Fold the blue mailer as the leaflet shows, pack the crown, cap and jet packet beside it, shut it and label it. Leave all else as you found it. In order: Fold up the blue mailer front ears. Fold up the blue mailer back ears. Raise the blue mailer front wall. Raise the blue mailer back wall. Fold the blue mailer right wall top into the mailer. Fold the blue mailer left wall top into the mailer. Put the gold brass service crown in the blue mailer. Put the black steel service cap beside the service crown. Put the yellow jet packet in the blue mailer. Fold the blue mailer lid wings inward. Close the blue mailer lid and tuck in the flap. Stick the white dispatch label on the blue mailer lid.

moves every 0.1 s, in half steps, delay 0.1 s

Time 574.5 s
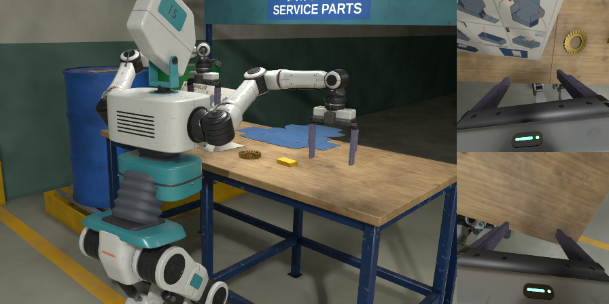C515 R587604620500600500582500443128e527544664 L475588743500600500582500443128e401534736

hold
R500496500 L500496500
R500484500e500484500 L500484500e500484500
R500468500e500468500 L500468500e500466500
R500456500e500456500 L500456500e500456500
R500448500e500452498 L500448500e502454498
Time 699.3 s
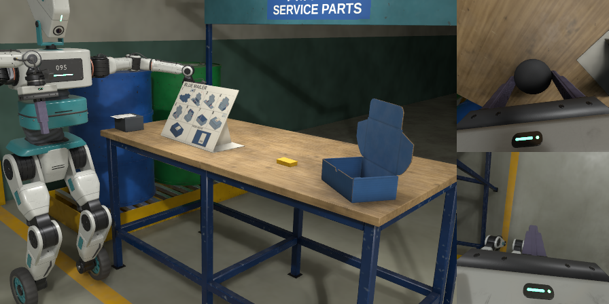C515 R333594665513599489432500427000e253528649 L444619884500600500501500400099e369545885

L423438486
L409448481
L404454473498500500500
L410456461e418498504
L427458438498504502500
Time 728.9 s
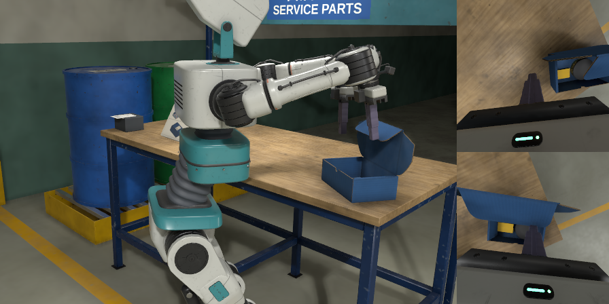C515 R622586615520598504522500402000e581522542 L610595681502599490521490403000e538543709

R510510501
R502502500
R498496500
R480464495
R464426492
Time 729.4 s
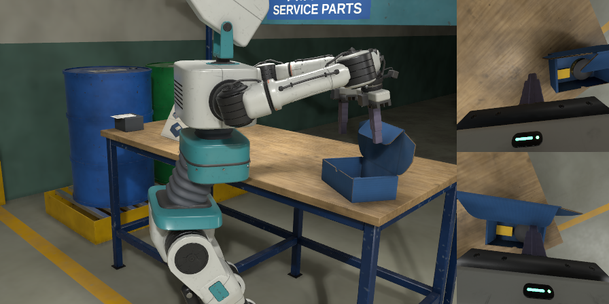C515 R621584615520598504522499402000e581521542 L610595681502599490521490403000e538543709

R478404495
R506404502e483458517
R547436512
R577474518
R591506521
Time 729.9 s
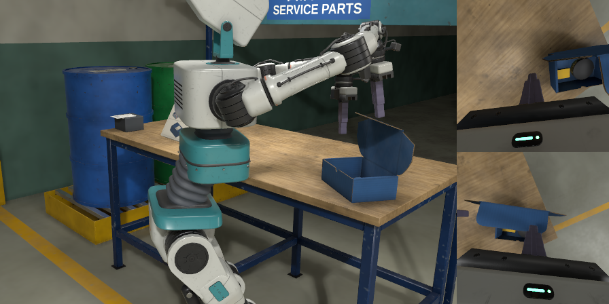C515 R627565616520598504522500402000e578514549 L610595681502599490521490403000e538543709

R591520521
R559540513
R518560503
R472556491e511506445
R431536484
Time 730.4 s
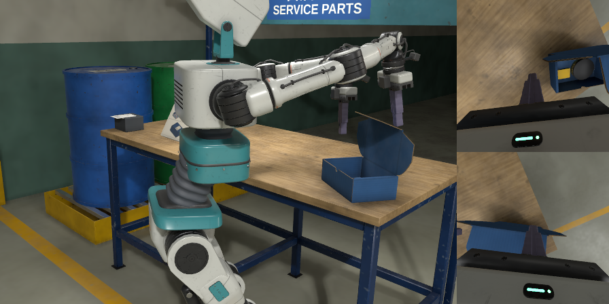C515 R638574619521598505522500402000e580520555 L610595681502599490521490403000e538543709

R411550481
R417570480
R427590484
R437602485
R447600487e506528470
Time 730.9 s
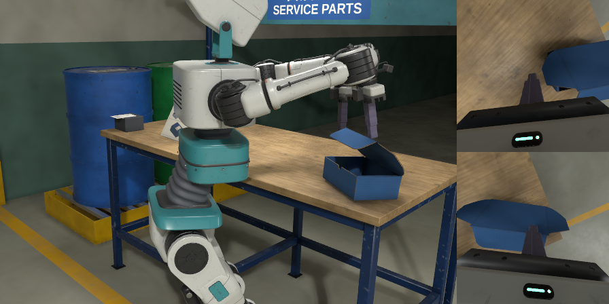C515 R615588614521598504522500402000e581522539 L610595681502599490521490403000e538543709

R451588489e505522478
R466558494
hold
R512476503
R534434508
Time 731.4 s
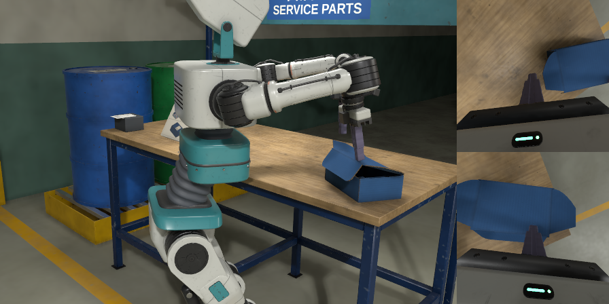C515 R610599613521598504522500402000e582525536 L610595681502599490521490403000e538543709

R557418511
R570426506
R565448473
R548474431e494492452
R539490404e490498426
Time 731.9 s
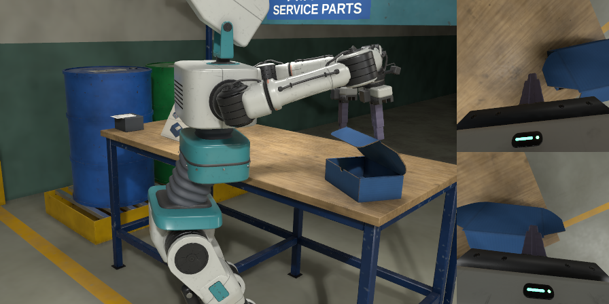C515 R625583607520598504522500402000e581521536 L610595681502599490521490403000e538543709

R535496400e488506425
R529514408502500508500e491518434
R522536419505498518500
R515556433505498528500
R509566447506500532500
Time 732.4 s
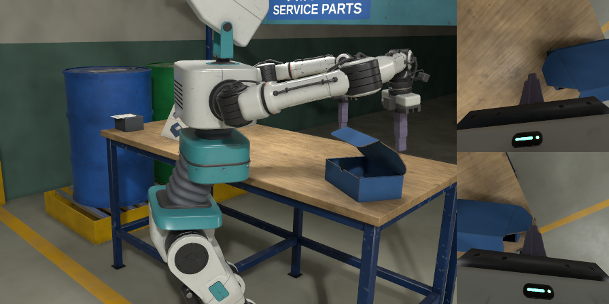C515 R632589584508599508523506403000e579527520 L610595681502599490521490403000e538543709

R504546470505500522500
R501518490
R500500500500500500500
hold
hold
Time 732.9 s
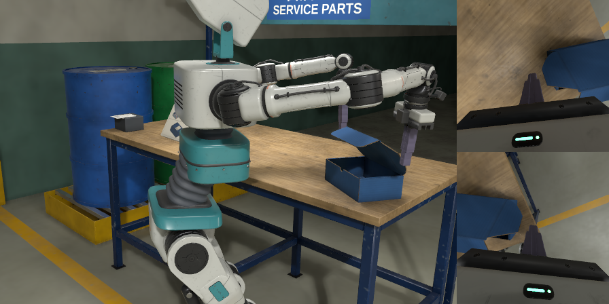C515 R633595580498599510522511403000e580532520 L610595681502599490521490403000e538543709

R509502516500498500500 L506500494500498500500
R520502533500494500500 L513502485500496500500
R516506535 L511506483500494500500
R505510528500498500500 L501510484
R493510518500498500500 L493510480
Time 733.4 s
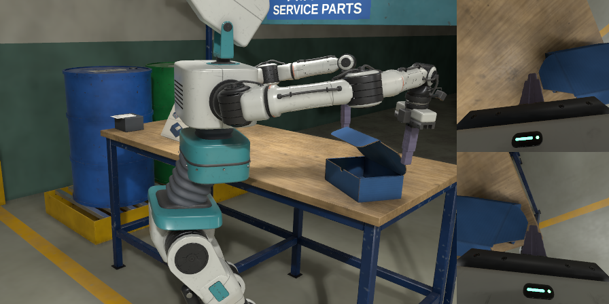C515 R635596586497599510524511404000e582533528 L612596678502599490525490404000e540543707

R483510513 L489510481
R471510520e498494492 L484510471e492502506
R460506534 L482508453e496500504
R457496554 L488496431
R460486574 L502486416
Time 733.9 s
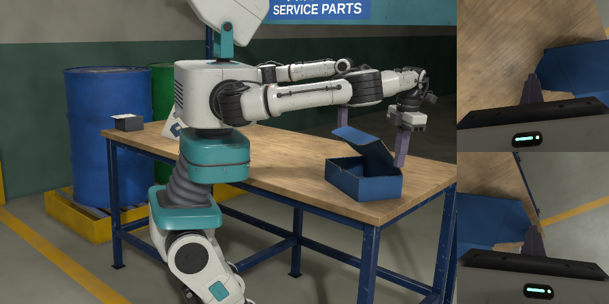C515 R628598592498600509525509404000e582531528 L608598670502600492525491404000e539543707

R475490561 L511488435
R485490551 L513490451
R482504531 L500504464
R475524513 L483524475
R472542499 L475540487
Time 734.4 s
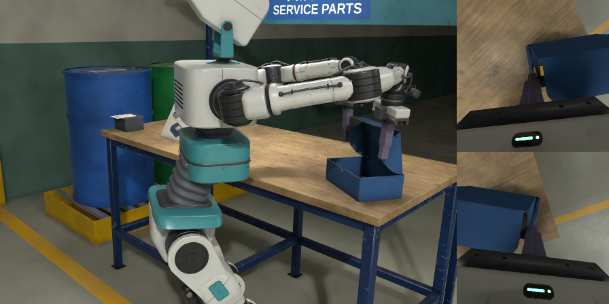C515 R622598602497599510525510404000e583531532 L608598657503600490525490404000e543544702

R476548497 L478548493
R486534497 L486536495
R496514496 L494516500
R508498466 L490496535500502500500
R518494427e485492447 L480484573500504500510e466488546
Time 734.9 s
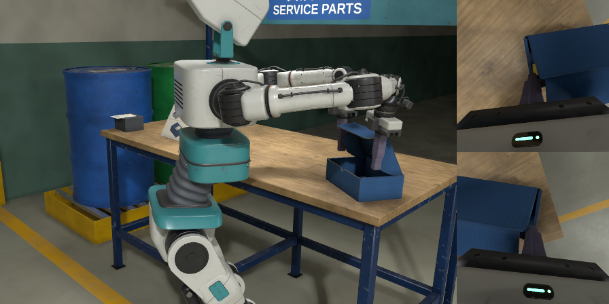C515 R619605599497599510525511404000e583534527 L604605659503599490524490403000e540548707

R518492431e486492453 L480468569502516500509
R510494463 L486452539504530500515
R503498488 L493446514506536502500
L496444506508536502521
L496446502508538500500
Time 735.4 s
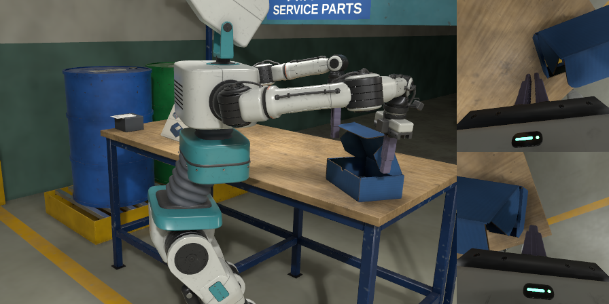C515 R622604589497599510525511404000e581534521 L600593669501600494499494400016e536542711

L498446500508538500513
L500450498506536500500
L500454496504536500506e507466486
L500462492504538500500e507460484
L501466488504538500506e503456484
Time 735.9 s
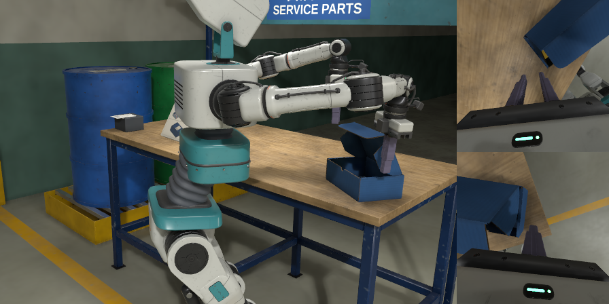C515 R622604589497599510525511404000e581533521 L600580668500600499464499407035e538533707

L505470484502536500500e507464480
L507474482502536500506e511478477
L507480482500536500500e511488479
L507480480500538500505e507486482
L507482476500538500500e509482478
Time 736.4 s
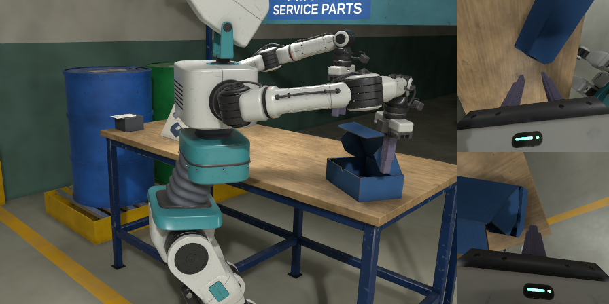C515 R622604589497599510525511404000e581533521 L602573664500600500434500425052e540527701

L509484472500538500504
L512490467498536502500
L516494463498536504504
L520502455496536504500
L521506447496536506500
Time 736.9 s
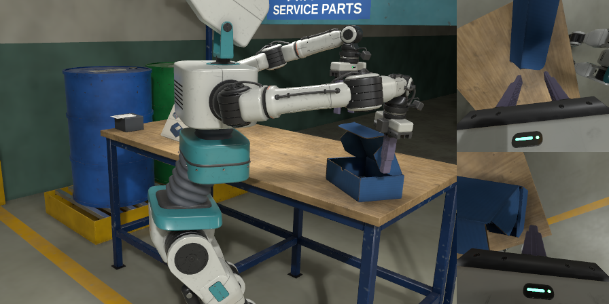C515 R622604589497599510525511404000e581533521 L605571654497600499412497452060e545525691

L523510445496536508500
L523512443496536508500
L516508461498524504500
L505504486500508500503
hold
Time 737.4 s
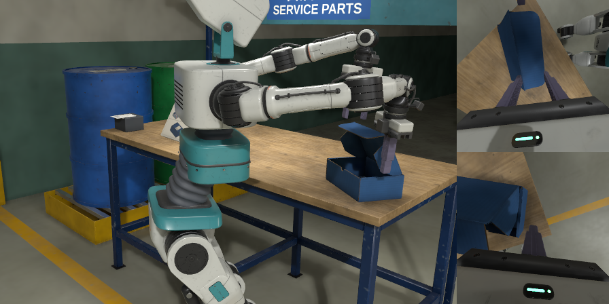C515 R622604589497599510525511404000e581533521 L610573643491600498404490475060e551526675

L500500502500500500500
hold
hold
hold
hold
L506528502
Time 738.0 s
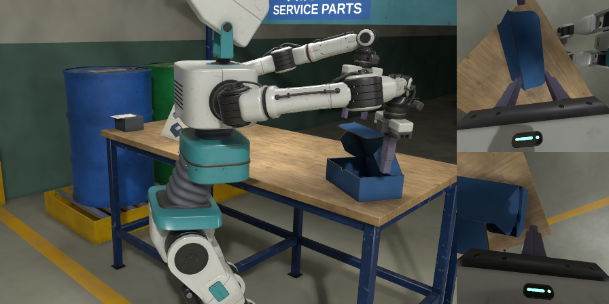C515 R622604589497599510525511404000e581533521 L610573643491600498404490475063e551526675

L510556505500502500500
L508562506498502502500e505524510
L504550502498500504500e504520502
L502546500
L500550500500500498500
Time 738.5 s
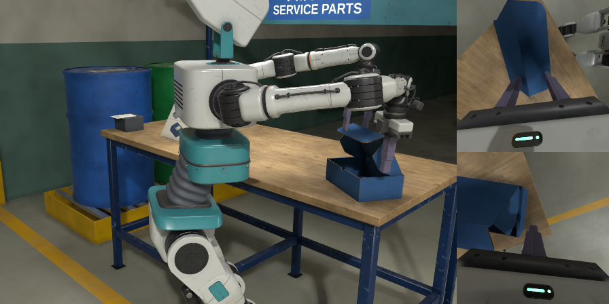C515 R622604589497599510525511404000e581533521 L611586643488599497404488476063e552533677

L498554500503500488500
L492552500507500478497
L490548499507500472500
L488542499508500468500e475506563
L486536497508500468500
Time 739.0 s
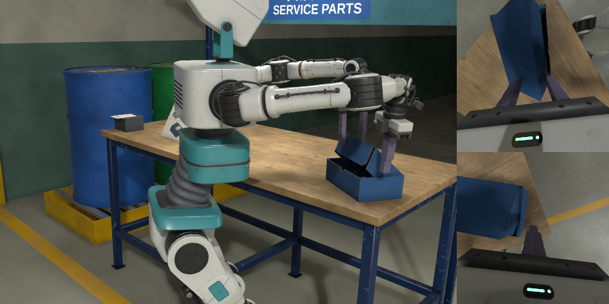C515 R622604589497599510525511404000e581533521 L609599643510599503404511476061e548538692

L484530497508500468500
L484526497508500468500
L482522497509502472500
L484518495503502490503
L486514497497500510504
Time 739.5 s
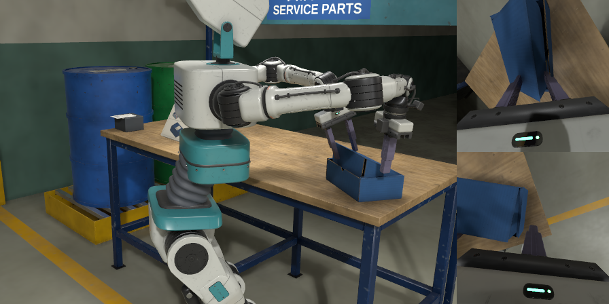C515 R622604589497599510525511404000e581534521 L604605642535593509410537478061e543539701

L490510497493500526500
L490508499492500534507
L492506498492500534500
L490510499492500536500
L490516497492500536500
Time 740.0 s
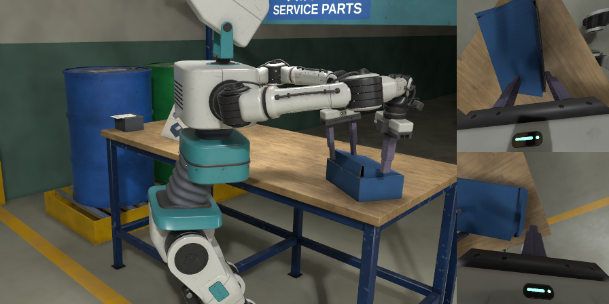C515 R622604589497599510525511404000e581533521 L602607641508600502403508476069e546541696

L492522496492500532500
L494524498493502520500
L496522498
L498514498500500502500
L500500500502500500484
